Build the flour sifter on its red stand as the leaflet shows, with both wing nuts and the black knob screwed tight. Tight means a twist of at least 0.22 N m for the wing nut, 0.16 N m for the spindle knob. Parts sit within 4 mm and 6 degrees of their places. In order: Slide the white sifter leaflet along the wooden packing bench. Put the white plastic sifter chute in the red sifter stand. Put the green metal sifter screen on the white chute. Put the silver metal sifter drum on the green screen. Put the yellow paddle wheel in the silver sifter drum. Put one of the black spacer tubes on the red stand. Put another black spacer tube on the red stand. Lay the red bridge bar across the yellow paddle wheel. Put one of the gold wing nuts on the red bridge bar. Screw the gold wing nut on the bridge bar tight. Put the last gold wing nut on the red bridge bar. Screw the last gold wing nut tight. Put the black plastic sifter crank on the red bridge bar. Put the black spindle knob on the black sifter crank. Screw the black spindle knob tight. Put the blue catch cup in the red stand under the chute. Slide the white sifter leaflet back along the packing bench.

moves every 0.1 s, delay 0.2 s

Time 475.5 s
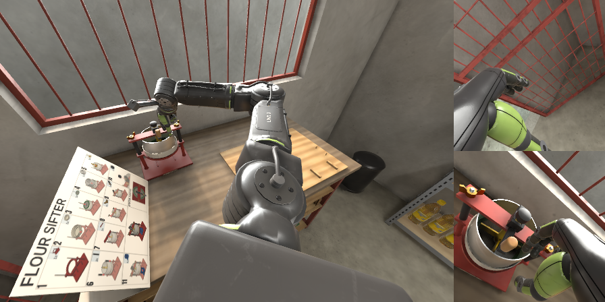C543 R438600392500600500449500586037t515521624i524572626m506573625r490540566l478539559e527554358 L388557173499600500599501486096t515512623i521394624m504394625r487393622l472396602e432554111 E428542

R498498496
hold
R501498498
hold
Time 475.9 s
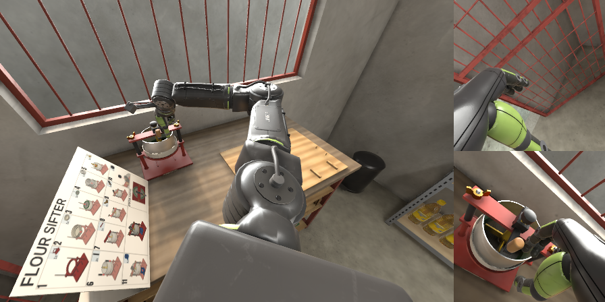C543 R437601390500600500449500586037t515521624i524572626m506573625r490540566l478539559e526554359 L388557173499600500599501486096t515512623i521394624m504394625r487393622l472396602e432554111 E428542

hold
R501495500
R503490502
R503483502
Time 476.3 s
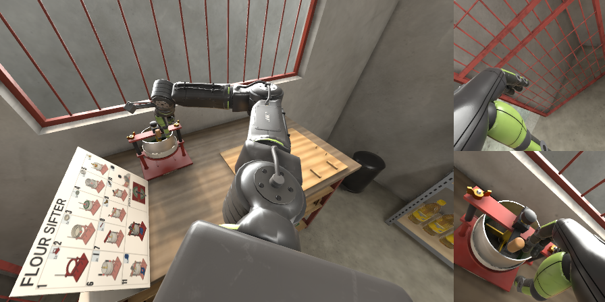C543 R437600390500600500449500586037t515521624i524572626m506573625r490540566l478539559e526554359 L388557173499600500599501486096t515512623i521394624m504394625r487393622l472396602e432554111 E428542

R503479501
R502479500
R501482499
R500489499
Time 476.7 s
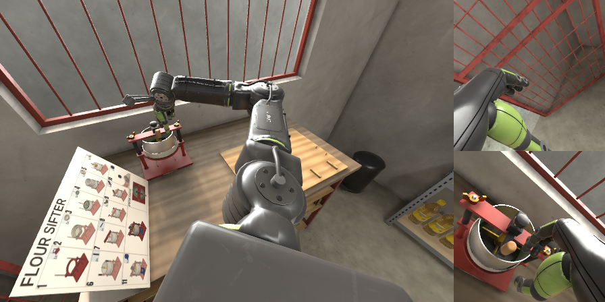C543 R438595391500600500449500586037t515521624i524572626m506573625r490540566l478539559e526553359 L388557173499600500599501486096t515512623i521394624m504394625r487393622l472396602e432554111 E428542

R501496499
hold
hold
R499499498500494501500t500502500i500499500m500499500
R497499497499487502500
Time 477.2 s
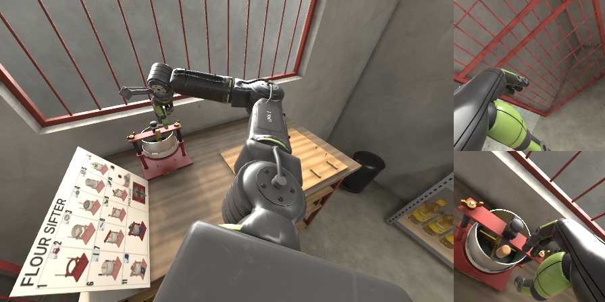C543 R438590391500600500449500586037t515521624i524572626m506573625r490540566l478539559e526553359 L388557173499600500599501486096t515512623i521394624m504394625r487393622l472396602e432554111 E428542

R494499498497479502500t500501500
R491499499496473503500
R491499498496470504500
R494500493496470504500
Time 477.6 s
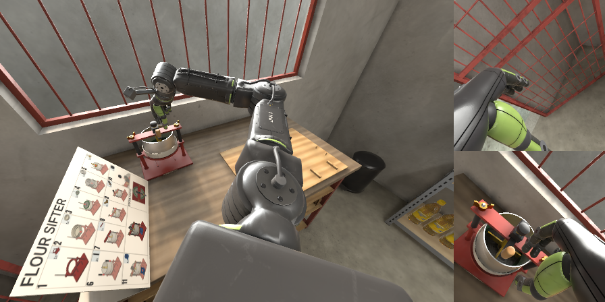C543 R436590390498600498435501576034t515522624i524571626m506572625r490540566l478539559e527553358 L388557173499600500599501486096t515512623i521394624m504394625r487393622l472396602e432554111 E428542

R498502486496469504500
R502503479496468503500
R505506473495468503500
R506510468495469502500
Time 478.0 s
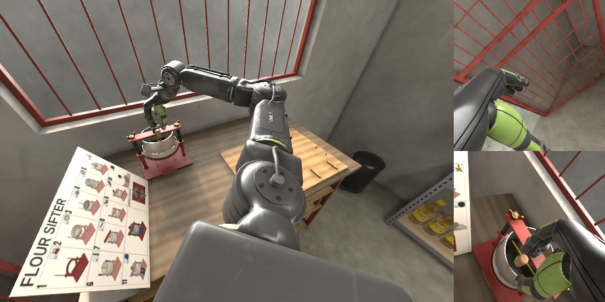C543 R433591386496599490406500534034t515522624i524571626m506572625r490540566l478539559e528554358 L388557173499600500599501486096t515512623i521394624m504394625r487393622l472396602e432554111 E428542

R508513464495471501500
R509516460495472500500
R512520457495473500500
R513523456496473499500
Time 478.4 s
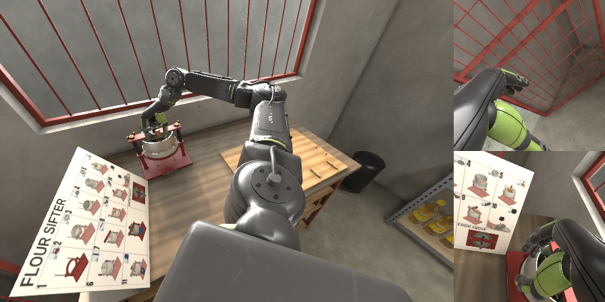C543 R434595374499598483400498495034t515522624i524571626m506572625r490540566l478539559e528554358 L388557173499600500599501486096t515512623i521394624m504394625r487393622l472396602e432554111 E428542

R509526463496473498500
R503528470495471498500
R500529476494471498500e466500504 Le500501500
R500529476495471498500e463501504
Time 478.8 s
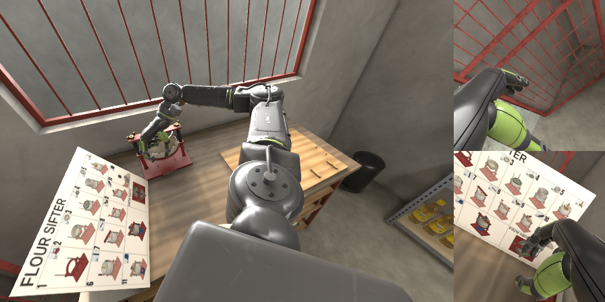C543 R439607355510597478413498451034t515522624i524571626m506572625r490540566l478539559e522555359 L388557173499600500599501486096t515512623i521394624m504394625r487393622l472396602e432554111 E428542

R500531474495469498500e459506501
R501532474495468498500e456510499 Le501499499
R501523481496476499500
R501512490498488500500
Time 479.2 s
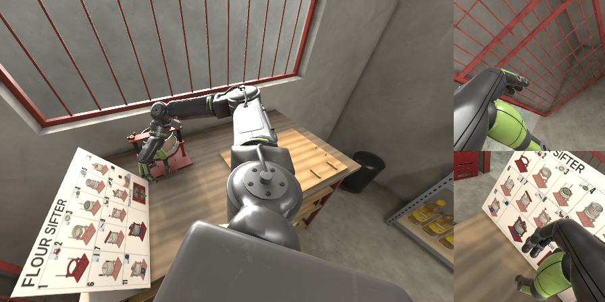C543 R439621344524595478443495418034t515522624i524571626m506572625r490540566l478539559e506558360 L388557173500600500599500486096t515512623i521394624m504394625r487393622l472396602e432555111 E428542

R502505496499496500500
hold
hold
hold
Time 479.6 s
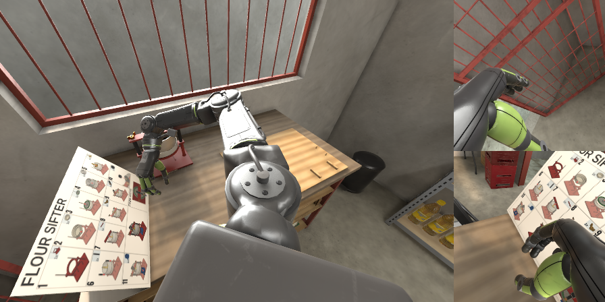C543 R440626340528594479458493410034t515522624i524571626m506572625r490540566l478539559e501559359 L388557173499600500599501486096t515512623i521394624m504394625r487393622l472396602e433554111 E428542

hold
hold
B500500497
B499498488
B498496475
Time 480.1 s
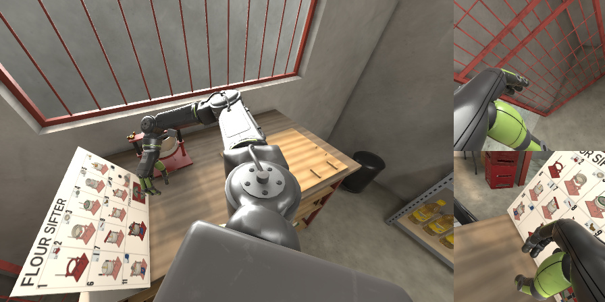C543 R439626340528594479458493410034t515522624i524571626m506572625r490540566l478539559e501559359 L388557173500600500599501486096t515512623i521394624m504394625r487393622l472396602e433554111 E428542

B498494462
B497492451
B496490441
B495490433
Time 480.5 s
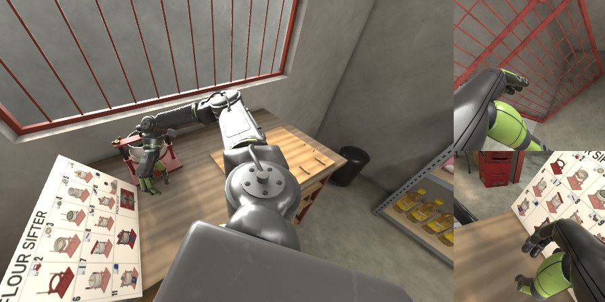C543 R440626341528594480458493410034t515522624i524571626m506572625r490540566l478539559e501559360 L388557173499600500599501486096t515512623i521394624m504394625r487393622l472396602e433554111 E428542

B495489427
B495488425
B495488424
B495489425
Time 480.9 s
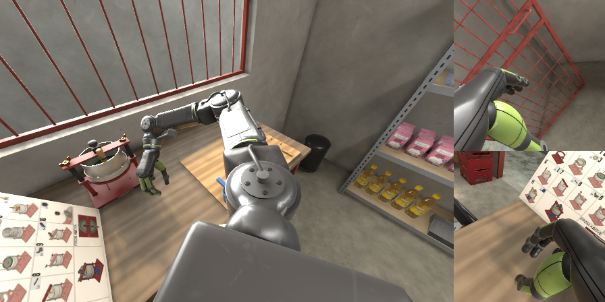C543 R440626340528594479457493410034t515522624i524571626m506572625r490540566l478539559e497559359 L388557173500600500599500486096t515512623i521394624m504394625r487393622l472396602e436554108 E428542

B495489429
B495490435
B496491444
B497493455
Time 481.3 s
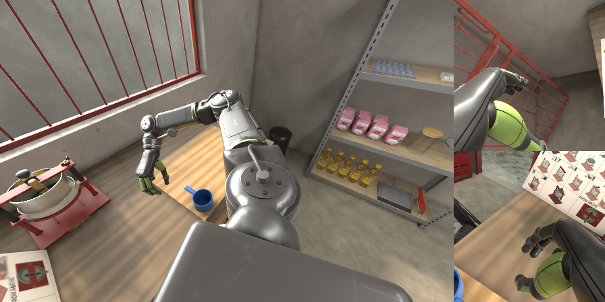C543 R439626340528594479457493410034t515522624i524571626m506572625r490540566l478539559e501559359 L388557173500600500599500486096t515512623i521394624m504394625r487393622l472396602e433554111 E428542

B498495467
B499497479
hold
hold
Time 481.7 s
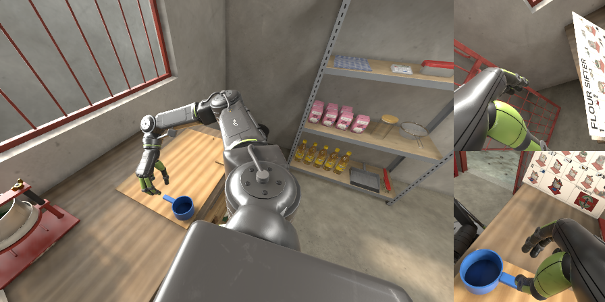C543 R439626340528594479457493410034t515522624i524571626m506572625r490540566l478539559e501559359 L388557173499600500599501486096t515512623i521394624m504394625r487393622l472396602e432554110 E428542

hold
hold
hold
hold
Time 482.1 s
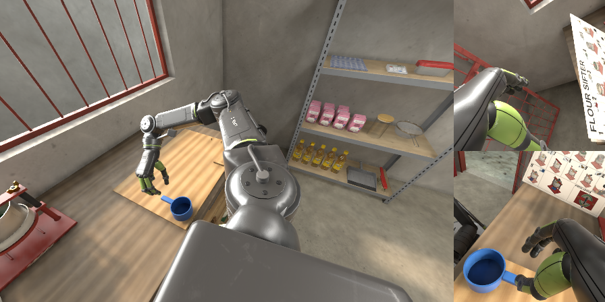C543 R439626340528594479458493410034t515522624i524571626m506572625r490540566l478539559e501559359 L388557173500600500599500486096t515512623i521394624m504394625r487393622l472396602e433554111 E428542

hold
hold
E502500
E520500
E550500
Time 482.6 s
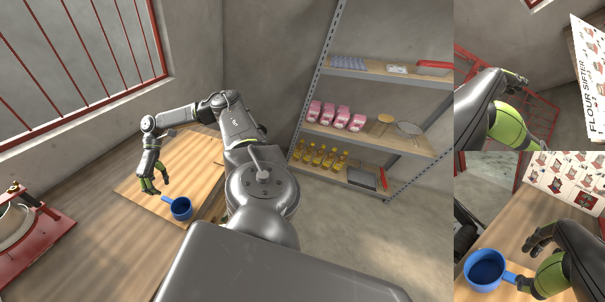C543 R439626340528594479457493410034t515522624i524571626m506572625r490540566l478539559e501559359 L388557173499600500599501486096t515512623i521394624m504394625r487393622l472396602e433554111 E428542

E585500
E611500
E622500
E615500
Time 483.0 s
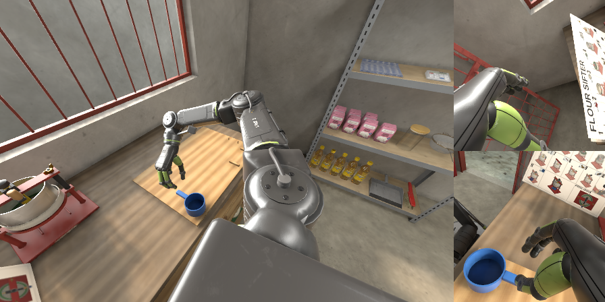C543 R459626349524594475443493418034t515522624i524571626m506572625r490540566l478539559e523559357 L381557192499600500595501470096t515512623i521394624m504394625r487393622l472396602e414554124 E438542

E590500
E554500
hold
hold
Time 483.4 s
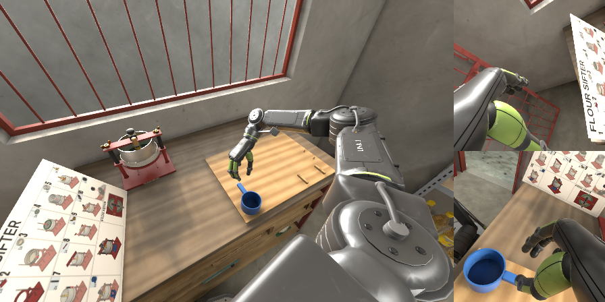C543 R521626353509594467411493455034t515522624i524571626m506572625r490540566l478539559e581559330 L378557252500600500570501428096t515512623i521394624m504394625r487393622l472396602e375554176 E466542

hold
hold
hold
hold
R501510498
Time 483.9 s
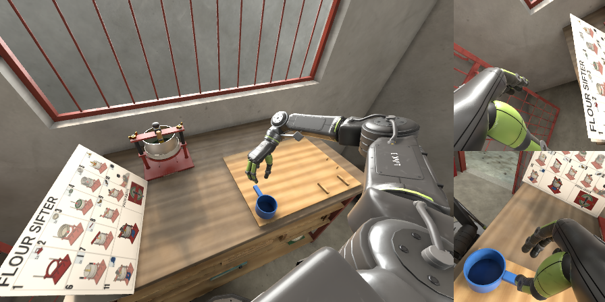C543 R532626351506594466408493463034t515522624i524571626m506572625r490540566l478539559e590559323 L381557263500600500563501422096t515512623i521394624m504394625r487393622l472396602e371554187 E471542

R501522498
R501527498
R501524498
R501514498
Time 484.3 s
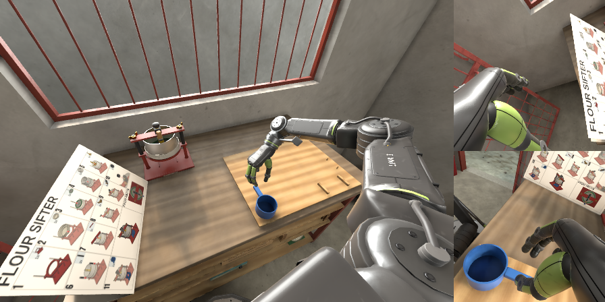C543 R532634350507594466407493463034t515522624i524571626m506572625r490540566l478539559e589562323 L381557263500600500563501422096t515512623i521394624m504394625r487393622l472396602e371554187 E471542

hold
R500499499
hold
R500500500
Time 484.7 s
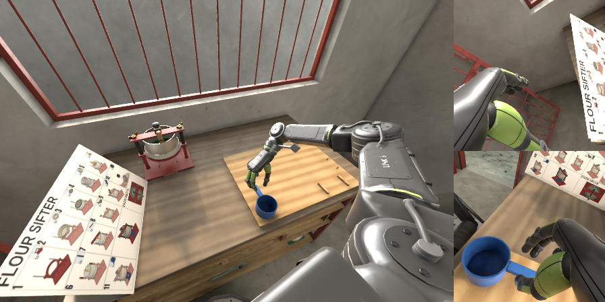C543 R533638350507594466407493463034t515522624i524571626m506572625r490540566l478539559e588564324 L381557263500600500563501422096t515512623i521394624m504394625r487393622l472396602e371554187 E471542

R498502502
R496506505
R496511506500501500500
R497514505
R499515503
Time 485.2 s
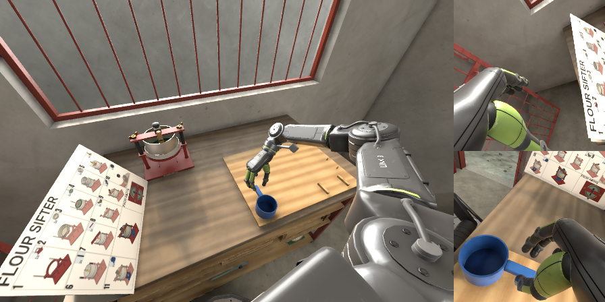C543 R531640352506594466407493463034t515522624i524571626m506572625r490540566l478539559e585565325 L381557263500600500563501422096t515512623i521394624m504394625r487393622l472396602e371554187 E471542

R500513500
R500509499
R500505499e496500502
hold
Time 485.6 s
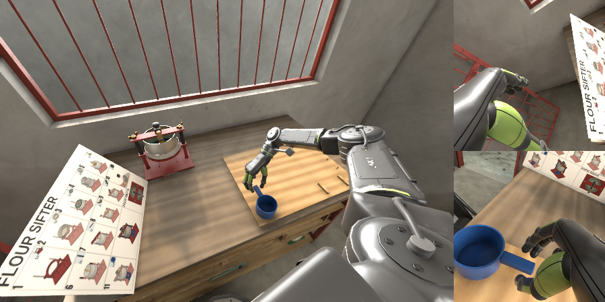C543 R531646353506594466407493463034t515522624i524571626m506572625r490540566l478539559e583568326 L381557262500600500563501422096t515512623i521394624m504394625r487393622l472396602e371554187 E471542

hold
hold
R501499499t500504500i500493500m500495500
hold
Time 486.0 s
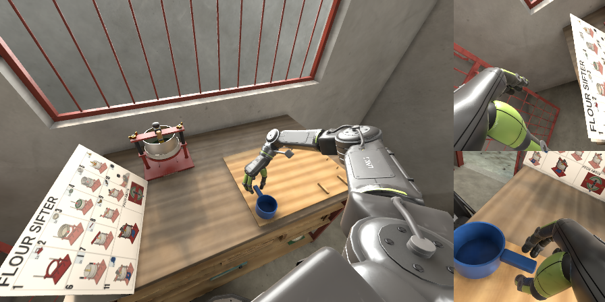C543 R531647353506594466407493463034t515522624i524571626m506572625r490540566l478539559e582568327 L381557262500600500563501422096t515512623i521394624m504394625r487393622l472396602e371554187 E471542

Rt500504500i500493499m500495500
Rt500504500i500493499m500495500
Rt500504500i500494500m500495500
Rt500504500m500495500
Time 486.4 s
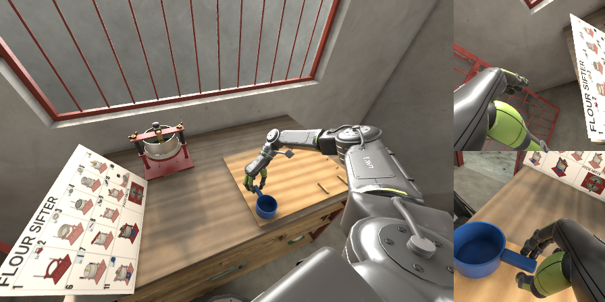C543 R531647353506594466407493463024t515526624i524563625m506566625r490540566l478539559e582568327 L381557262500600500563501422096t515512623i521394624m504394625r487393622l472396602e371554187 E471542

Rt500504500i499500500m500495500
Rt500499500m500495500
Rm500495500
Rt501507498i500496499m500498499
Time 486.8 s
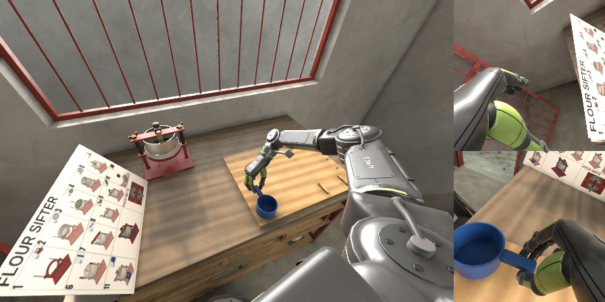C543 R531647353506594466407493463016t515529625i524561626m506560626r490540566l478539559e582568327 L381557262500600500563501422096t515512623i521394624m504394625r487393622l472396602e371554187 E471542

Rt501519495i499491498m500496497r500500498l501500498
Rt502527491i498488496m499492495r500500497
Rt502526490i498487495m499489494r500500497l501500497
Ri498486494m499488494r500500497
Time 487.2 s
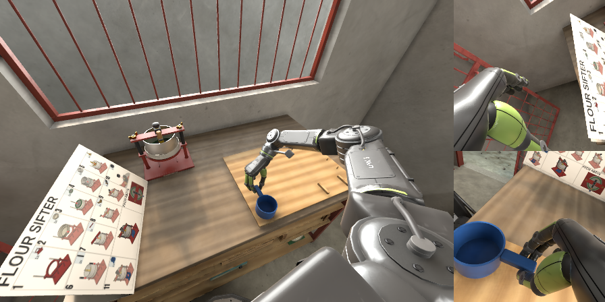C543 R531647353506594466407493463013t515531624i523559626m506559625r490540564l479539558e582568327 L381557262500600500563501422096t515512623i521394624m504394625r487393622l472396602e371554187 E471542

Rt503525491i498486495r500500497l501500497
Rr500500497
Rr500500497l500500498
R500494499r500500497l500500498
R500485499
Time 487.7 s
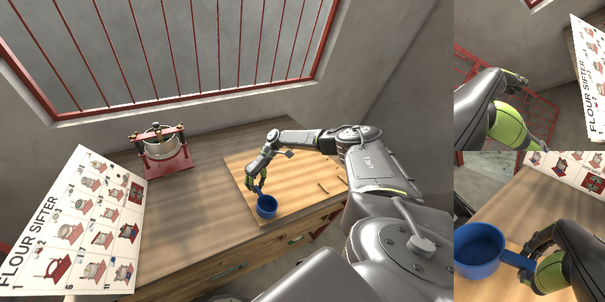C543 R531647353506594466407493464012t515532624i524559626m506559625r490540561l480539555e582568327 L381557262500600500563501422096t515512623i521394624m504394625r487393622l472396602e371554187 E471542

R500480500500502500500
R500481500500505500500r499501499l500501499
R499482501500510500500
R498482502500515500500
